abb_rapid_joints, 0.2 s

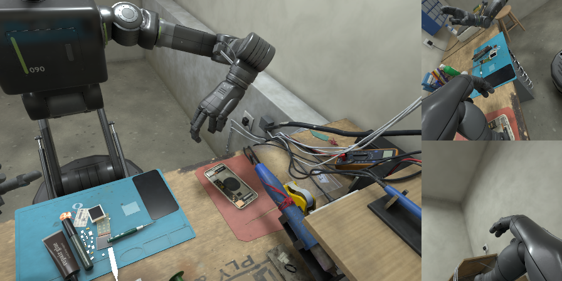R joints 54 39 -56 91 -141 -47 -104, 552 -75 234, 4 95 31, 57 -27 78, 80, tips 15 -1 124, 23 94 125, 6 94 125, -10 40 66, -21 39 60. L joints 64 69 -34 101 109 -87 -46, 453 325 132, 0 0 -100, -26 97 0, 76, tips 15 -2 124, 24 -92 126, 6 -92 125, -10 -40 66, -21 -39 60. Torso joints 167. Camera 907 36 568, -63 41 -66, 46 88 11
T_ROB_R: MoveAbsJ [54.4,38.6,-55.7,90.5,-141.1,-46.8,-104.3], vmax, fine, tool0;
T_ROB_R: g_MoveTo 80.1;
T_ROB_R: Set_thumb [14.9,-0.9,124.2];
T_ROB_R: Set_index [23.4,94.1,125.1];
T_ROB_R: Set_middle [6.4,94.3,125.1];
T_ROB_R: Set_ring [-9.8,40.2,66.2];
T_ROB_R: Set_little [-21.2,39.1,59.6];
T_ROB_L: MoveAbsJ [64.3,69.3,-34.3,101.1,109.4,-87.4,-45.8], vmax, fine, tool0;
T_ROB_L: g_MoveTo 75.6;
T_ROB_L: Set_thumb [15.1,-1.6,124.2];
T_ROB_L: Set_index [23.6,-92.3,125.6];
T_ROB_L: Set_middle [6.4,-92.2,125.2];
T_ROB_L: Set_ring [-9.9,-40.3,66.4];
T_ROB_L: Set_little [-21.5,-39.4,59.5];
Set_torso [166.9];

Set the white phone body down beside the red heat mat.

T_ROB_R: g_MoveTo 80.0;
T_ROB_R: Set_thumb [14.9,-0.6,124.2];
T_ROB_R: Set_index [23.4,93.9,125.2];
T_ROB_R: Set_middle [6.5,94.1,125.1];
T_ROB_R: Set_ring [-9.8,40.2,65.9];
T_ROB_R: Set_little [-21.0,39.1,59.7];
T_ROB_L: MoveAbsJ [64.1,69.4,-34.3,101.1,109.4,-87.4,-46.0], vmax, fine, tool0;
T_ROB_L: Set_thumb [14.7,-1.0,124.3];
T_ROB_L: Set_index [23.7,-92.8,125.8];
T_ROB_L: Set_middle [6.1,-92.5,125.5];
T_ROB_L: Set_little [-20.8,-39.5,59.1];
